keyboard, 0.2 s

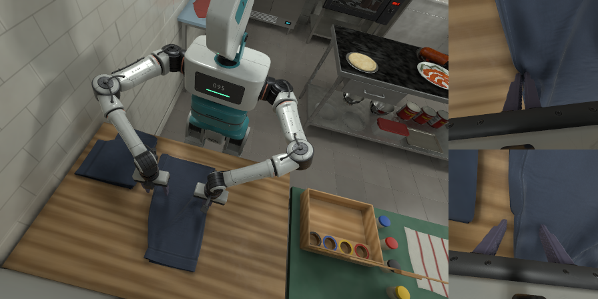R -162 937 367, 5 100 -1, 99 -5 -13, 72. L 55 949 318, -8 100 1, -97 -8 21, 7. Base. Camera 1805, 12 83 55, 99 -15 0

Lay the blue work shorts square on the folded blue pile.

R> f1
